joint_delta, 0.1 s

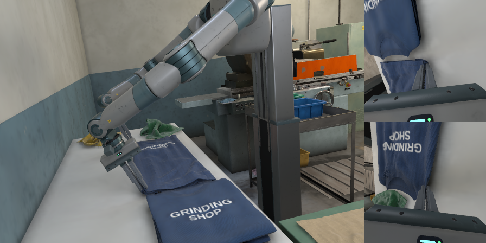R joints 52 28 -73 57 -107 90 -63, 581 -293 851, -38 1 -93, 93 0 -38, 4. L joints 61 29 -93 55 88 -81 -64, 584 306 851, -38 1 -92, 92 -1 -38, 6. Torso joints 939. Base. Camera 622 1247 1287, -21 -95 -23, -96 24 -11

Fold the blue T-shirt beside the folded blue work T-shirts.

R502495499489498497495496 L500495500491497502496502 B500500500
